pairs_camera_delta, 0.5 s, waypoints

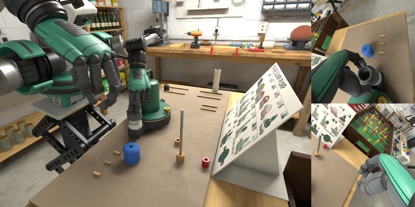R -101 -9 321, 3 90 43, 94 12 -32, 16, tips 15 32 124, 24 63 125, 6 62 125, -10 40 66, -22 39 59. L -80 11 654, -6 86 50, -16 -50 85, 48, tips 14 -15 124, 24 -78 126, 7 -78 125, -10 -40 65, -22 -39 59. Base. Camera 1254, -3 -90 -43

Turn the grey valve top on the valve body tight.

R: position x=+0 y=+0 z=+0 grip=+1 thumb thumb_x=+0 thumb_y=+0 thumb_z=+0 index index_x=+0 index_y=+0 index_z=+0 middle middle_x=+0 middle_y=+0 middle_z=+0 ring ring_x=+0 ring_y=+0 ring_z=+0 little little_x=+1 little_y=+0 little_z=-1 | L: position x=+0 y=+0 z=-1 rotation rx=-1.1 ry=-40.3 rz=-19.8 grip=-11 thumb thumb_x=+1 thumb_y=-6 thumb_z=+0 index index_x=+0 index_y=+7 index_z=+0 middle middle_x=+0 middle_y=+6 middle_z=+0 ring ring_x=+0 ring_y=+0 ring_z=+0 little little_x=+0 little_y=+0 little_z=+1 | base forward=-1 left=+0 turn_left=+0.0
